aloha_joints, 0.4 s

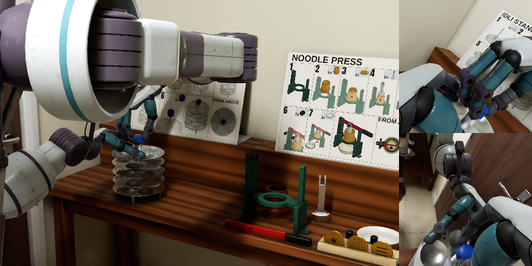R joints 92 17 -92 60 123 -83 -90, 731 34 195, 0 -1 -100, -63 77 -1, 21, tips 22 38 152, 34 78 154, 8 81 154. L joints 18 14 -21 112 -6 -41 95, 718 46 158, 60 -70 -38, -78 -62 -7, 107, tips 24 6 154, 34 -122 155, 10 -122 155. Torso joints 557. Base. Camera -841 -628 625, 93 28 -24, 29 -96 1
[0.309, 0.252, -0.372, 1.946, -0.103, -0.719, 1.664, 0.90, 0.024, 0.006, 0.154, 0.034, -0.122, 0.155, 0.010, -0.122, 0.155, 1.613, 0.291, -1.600, 1.042, 2.141, -1.442, -1.577, 0.18, 0.022, 0.038, 0.152, 0.034, 0.078, 0.154, 0.008, 0.081, 0.154, 0.557, 0.000, 0.000, 0.000]

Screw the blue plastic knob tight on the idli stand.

[0.311, 0.252, -0.373, 1.939, -0.110, -0.710, 1.661, 0.70, 0.022, -0.011, 0.156, 0.033, -0.114, 0.156, 0.009, -0.114, 0.155, 1.683, 0.485, -1.722, 1.396, 1.995, -0.876, -0.772, 0.05, 0.024, 0.062, 0.144, 0.032, 0.069, 0.151, 0.008, 0.067, 0.149, 0.556, 0.000, 0.000, 0.000]
